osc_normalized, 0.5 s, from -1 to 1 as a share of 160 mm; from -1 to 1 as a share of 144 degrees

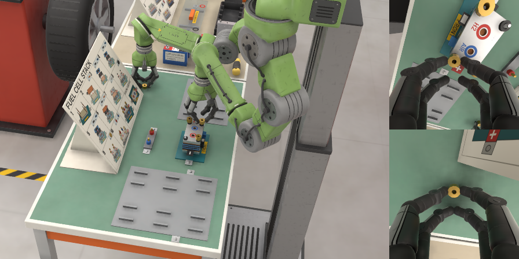R 510 -242 13, 0 1 -100, 97 26 1, 15, tips 18 -15 147, 18 16 147, -18 5 143, -18 -7 144. L 258 3 94, 0 0 -100, 89 45 0, 17, tips 19 16 147, 18 -17 147, -18 -15 147, -18 15 146. Base. Camera 117 1385 1296, 8 -73 -67, -99 -16 5

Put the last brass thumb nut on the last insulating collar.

[0.000, 0.000, 0.000, 0.000, 0.000, 0.000, 1.00, 0.000, 0.000, 0.000, 0.000, -0.001, -0.001, 0.000, 0.005, -0.001, 0.000, -0.004, -0.002, 0.003, 0.000, 0.004, 0.000, 0.001, 0.003, 1.00, -0.001, -0.071, -0.042, 0.000, 0.125, -0.061, 0.000, 0.118, -0.060, 0.000, -0.110, -0.060, 0.000, 0.000, 0.000]
